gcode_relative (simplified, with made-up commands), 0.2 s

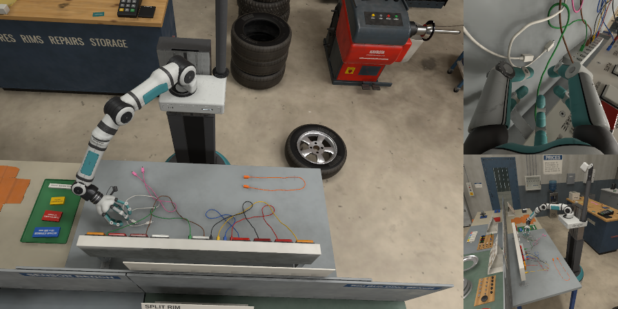R 647 -248 930, 33 69 -64, 75 22 62, 50, tips 0 -33 146, 31 -11 146, 20 26 147, -19 26 147, -32 -10 147. Base. Camera 1194 247 2393, -55 1 -84, -4 100 4

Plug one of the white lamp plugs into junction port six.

G91 G1 X-0.2 Y0.9 Z-0.3 A0.0 B0.0 C0.0 S49.6
